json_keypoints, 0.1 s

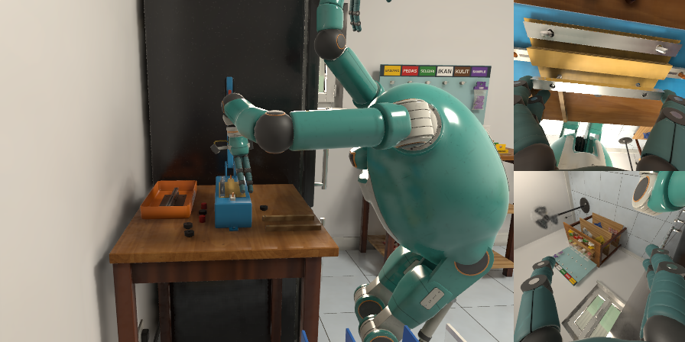R 119 -243 624, -49 -50 -71, 70 26 -66, 126, tips 0 -75 146, 12 74 147, -12 74 147. L 508 77 89, -10 -4 -99, 30 -95 1, 126, tips 0 93 134, 12 -91 135, -12 -80 141. Base. Camera 307 1211 381, 13 -97 -21, -99 -14 1
{"right": {"points": [177.7, -182.3, 709.8, 68.0, -261.6, 672.5, 170.7, -223.7, 575.7], "thumb": [0.0, -74.9, 145.6], "index": [11.5, 73.6, 146.7], "middle": [-11.5, 73.6, 146.7]}, "left": {"points": [520.2, 81.9, 208.6, 529.7, 7.4, 89.9, 486.1, 146.8, 88.7], "thumb": [0.0, 92.9, 133.8], "index": [11.5, -91.3, 135.3], "middle": [-11.5, -79.8, 141.4]}, "base": [0.0, 0.0, 0.000]}

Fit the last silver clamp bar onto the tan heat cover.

{"right": {"points": [177.8, -182.4, 709.8, 68.1, -261.8, 672.4, 170.8, -223.9, 575.7]}, "left": {"points": [520.3, 81.9, 208.5, 529.9, 7.4, 89.8, 486.2, 146.8, 88.7], "thumb": [0.0, 86.0, 138.2], "index": [11.5, -80.0, 141.2], "middle": [-11.5, -79.7, 141.4]}, "base": [0.0, 0.1, 0.000]}
